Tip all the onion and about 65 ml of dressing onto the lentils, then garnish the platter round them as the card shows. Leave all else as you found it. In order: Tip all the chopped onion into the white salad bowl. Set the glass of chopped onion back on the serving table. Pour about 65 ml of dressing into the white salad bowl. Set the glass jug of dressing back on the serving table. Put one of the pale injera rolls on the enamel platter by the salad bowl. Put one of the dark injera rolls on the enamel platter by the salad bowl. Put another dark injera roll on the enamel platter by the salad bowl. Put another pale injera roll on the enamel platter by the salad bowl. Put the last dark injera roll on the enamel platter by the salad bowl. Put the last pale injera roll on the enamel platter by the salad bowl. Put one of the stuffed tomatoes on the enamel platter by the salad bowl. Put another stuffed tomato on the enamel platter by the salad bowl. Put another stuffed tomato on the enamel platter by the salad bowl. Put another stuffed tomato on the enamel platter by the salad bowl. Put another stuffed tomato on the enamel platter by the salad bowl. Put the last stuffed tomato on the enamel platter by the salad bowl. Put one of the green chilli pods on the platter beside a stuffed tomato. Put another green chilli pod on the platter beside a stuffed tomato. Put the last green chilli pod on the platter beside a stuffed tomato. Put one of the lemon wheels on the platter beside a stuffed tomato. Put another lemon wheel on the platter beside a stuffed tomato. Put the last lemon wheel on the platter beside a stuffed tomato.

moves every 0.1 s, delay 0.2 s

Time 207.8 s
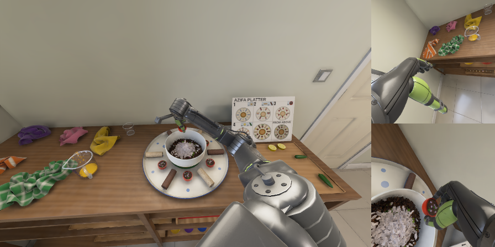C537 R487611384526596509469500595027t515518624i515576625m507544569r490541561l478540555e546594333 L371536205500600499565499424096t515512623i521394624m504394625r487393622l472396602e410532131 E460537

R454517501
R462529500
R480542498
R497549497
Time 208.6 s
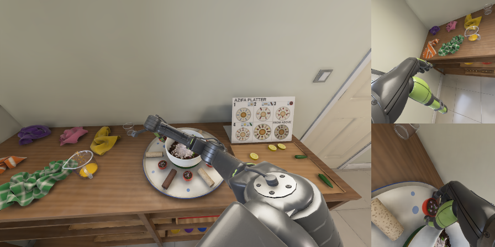C537 R463636384526596509469500595027t515518624i515576625m507544569r490541561l478540555e529603327 L371536205500600499565499424096t515512623i521394624m504394625r487393622l472396602e410532131 E460537

R501512499
hold
R501499500
hold
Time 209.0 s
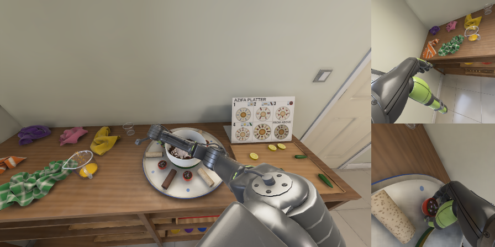C537 R464644384526596509469500595027t515518624i515576625m507544569r490541561l478540555e530605325 L371536205500600499565499424096t515512623i521394624m504394625r487393622l472396602e410532131 E460537

Rt499504500i501495500
hold
R502498500
R503498500
hold
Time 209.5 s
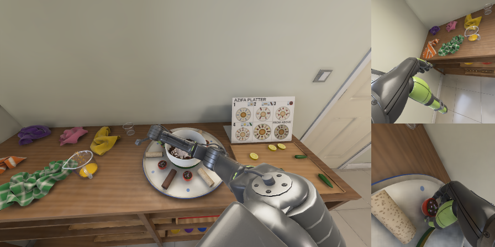C537 R464644384526596509469500595027t514517624i515576626m507544569r490541561l478540555e530605325 L371536205500600499565499424096t515512623i521394624m504394625r487393622l472396602e410532131 E460537

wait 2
Rt500503500i500497500
Rt500501500i500499500
Rt500498500i500502500
Rt500496500i500504500
Rt500492500i500508500m500500501r500500501l500500501
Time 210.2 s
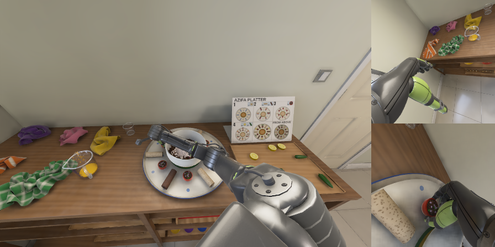C537 R464644384526596509469500595028t514517624i515576626m507544569r490541561l478540555e530605325 L371536205500600499565499424096t515512623i521394624m504394625r487393622l472396602e410532131 E460537

Rt501494500m500500503r500500502l500500502
Rm500500504r500499503
Rm500500504r500500502l500500502
R501496499r500500502
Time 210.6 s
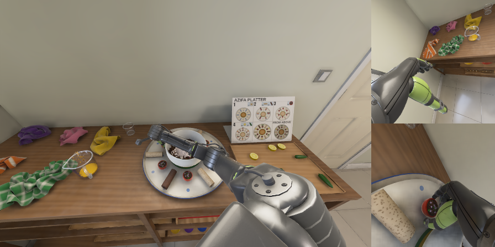C537 R464644384526596509469500595039t514510624i515584626m507544571r490541563l478540557e530605325 L371536205500600499565499424096t515512623i521394624m504394625r487393622l472396602e410532131 E460537

R501486499r500500502
R500474501
R497461503l501499501
R496452503500501500500
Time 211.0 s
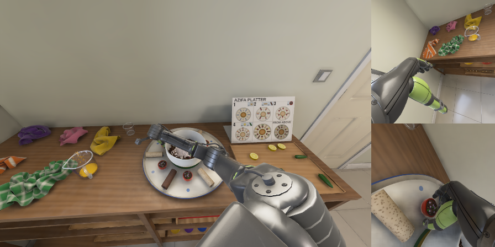C537 R464640384526596509469500595040t515509624i515585626m507544574r490540565l478540558e530603326 L371536205500600499565499424096t515512623i521394624m504394625r487393622l472396602e410532131 E460537

R499447503501502501500m499500501
R510451503503504502500
R529463501506507504500
R545476498508510505500
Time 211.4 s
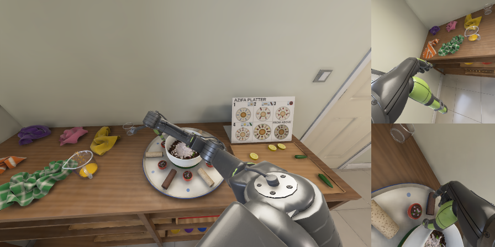C537 R463620385525596510470498596040t515509624i515585626m506544574r490540566l479539559e527597331 L371536205500600499565499424096t515512623i521394624m504394625r487393622l472396602e411532131 E460537

R554488497509512506500e547505497
R556495496509513506500
R556498496509512505500
R555498495509512505500
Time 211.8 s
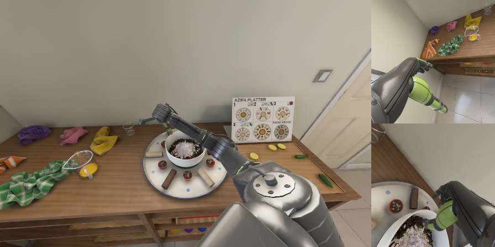C537 R482611385519596518486484598040t515509624i515585626m506544574r490540566l479539559e546599330 L371536205500600499565499424096t515512623i521394624m504394625r487393622l472396602e410532131 E460537

R554498494509513505500
R554498493508513504500
R555499492507513504500
R555499491506512504500e547485482
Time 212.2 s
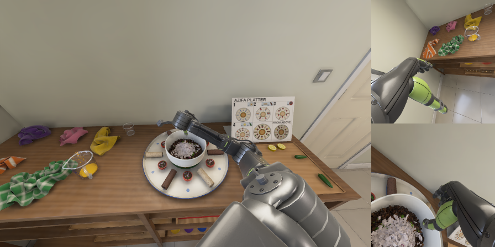C537 R505611383516595528506470595040t515509624i515585626m506544574r490540566l479539559e567599323 L370536205500600499565499424096t515512623i521394624m504394625r487393622l472396602e410533131 E460537

R554499491505512503500e544480482
R553499490504513502500
R553499489504513502500
R552499488503513502500
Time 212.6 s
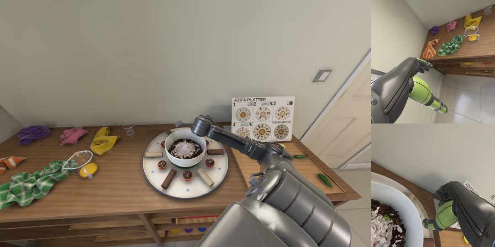C537 R528610380516593534525463590040t515509624i515585626m506544574r490540566l479539559e586591315 L370536205500600499565499424096t515512623i521394624m504394625r487393622l472396602e410532131 E460537

R552499487502513502500
R552500487501513501500
R553501486501513501500
R553501486501513501500
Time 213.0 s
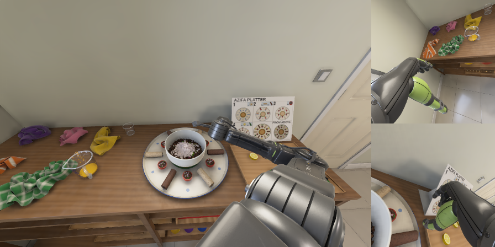C537 R550609374519592535542460581040t515509624i515585626m506544574r490540566l479539559e598590301 L370536205500600499565499424096t515512623i521394624m504394625r487393622l472396602e410532131 E460537

R554501486501513500500
R553501486501513500500e507510463
R552501486501513501500e504508466
R552501486500513502500e503507468
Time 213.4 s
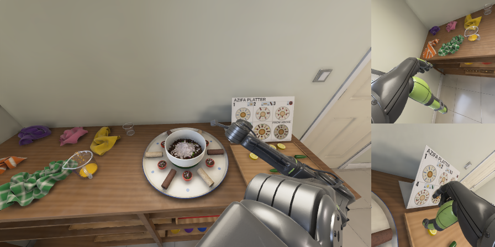C537 R576610368524592532559460570040t515509624i515585626m506544574r490540566l479539559e602597283 L370536205500600499565499424096t515512623i521394624m504394625r487393622l472396602e410532131 E460537

R551501486500513502500e502506470
R551503486500512502500e500505473
R550504485500512502500e499505475
R550506484499513503500e498504478
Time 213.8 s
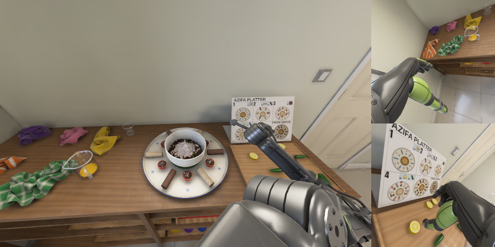C537 R596610362527592528571462559040t515509624i515585626m506544574r490540566l479539559e603600270 L370536205500600499565499424096t515512623i521394624m504394625r487393622l472396602e409532131 E460537

R550507483499513504500e498502481
R549509483498512504500e499501484
R549511482498512505500e499501487
R548511482498512506500e499501490
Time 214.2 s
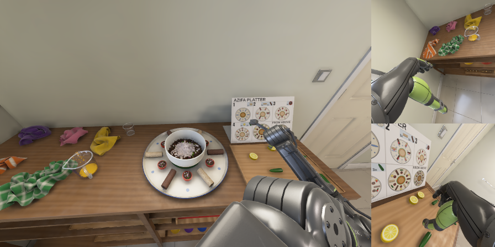C537 R618613355526594522583467545040t515509624i515585626m506544574r490540566l479539559e602601261 L370536205500600499565499424096t515512623i521394624m504394625r487393622l472396602e409533131 E460537

R547513480497512506500e500499493
R546515480496512507500e501498496
R546517479496512508500e502497499
R545517479496512508500e503496502
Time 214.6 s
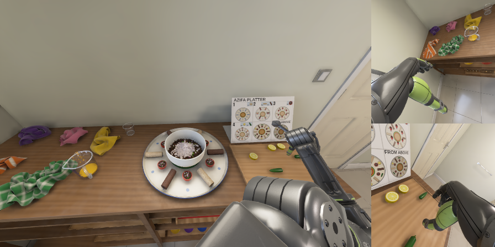C537 R638619346520597514592477531040t515509624i515585626m506544574r490540566l479539559e602601258 L370536205500600499565500424096t515512623i521394624m504394625r487393622l472396602e409532131 E460537

R545518479496512508500e504495505
R545517479496511508500e505493508
R543517480496511508500e506491511
R536516483496509506500
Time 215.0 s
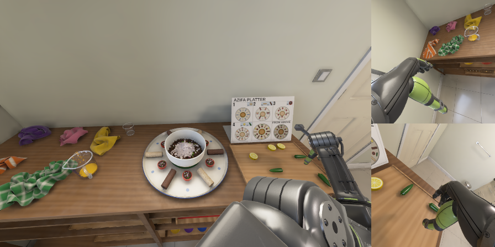C537 R658627336508600505598491515040t515509624i515585626m506544574r490540566l479539559e604598260 L370536205500600499565499424096t515512623i521394624m504394625r487393622l472396602e409532131 E460537

R522517490498506503500
R509514495499503501500
R502507499
hold
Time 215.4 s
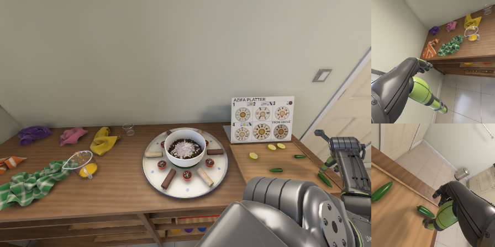C537 R671636329500600501600500504040t515509624i515585626m506544574r490540566l479539559e605597264 L370536205500600499565499424096t515512623i521394624m504394625r487393622l472396602e409532131 E460537

hold
hold
hold
hold
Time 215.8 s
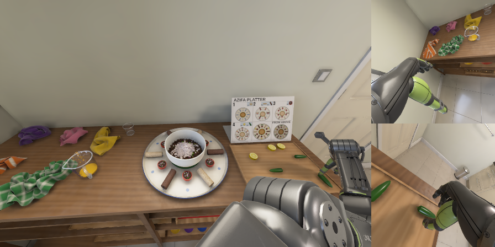C537 R671636329500600500600500504040t515509624i515585626m506544574r490540566l479539559e605597264 L370536205500600499565499424096t515512623i521394624m504394625r487393622l472396602e409532131 E460537

R497499501
hold
hold
hold
R499502501t500508500i500494500
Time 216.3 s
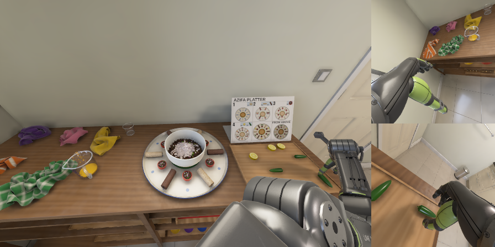C537 R671636330500600500600500504040t515509624i515585626m506544574r490540566l479539559e605597264 L370536205500600499565499424096t515512623i521394624m504394625r487393622l472396602e409532131 E460537

R499504501t500512500i500490500
R499504501i500490500
R499503500500499500500t500501500i500498500
R499503500t501505499i501493499m500500498r500500498l500500499
R498503500t500502500i500496499m501500500r499500500l500500501
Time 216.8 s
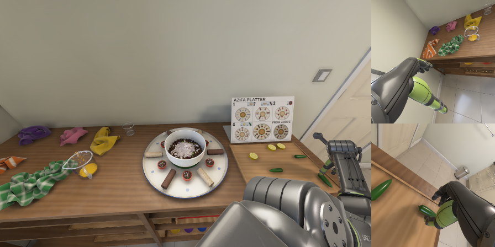C537 R670638330500600500600500504025t515520624i515576626m506544574r490540566l479539559e604598264 L370536205500600499565499424096t515512623i521394624m504394625r487393622l472396602e409532131 E460537

R498503501t500503500r500500501l500500501
R499503501t500502500i500496500m500500501r500500501l500500501
R499505501t500499500i500501500
R499508501500499500500t500504500i500497500m500500499r500500499l500500499
